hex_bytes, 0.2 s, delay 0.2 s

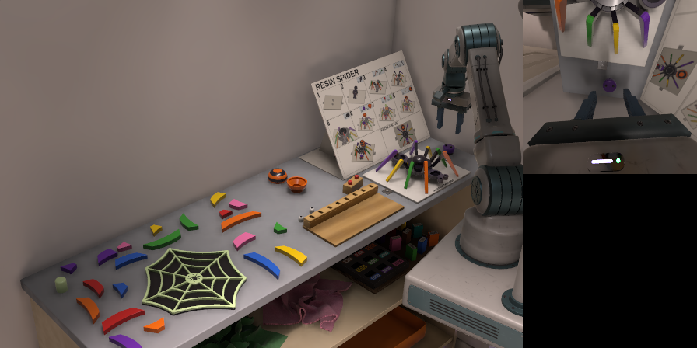R 582 1006 2053, 5 100 8, -81 0 58, 49. Base. Camera 1108, 0 50 87, 100 0 0

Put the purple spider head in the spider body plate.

8098018857F57F28338DF800800800
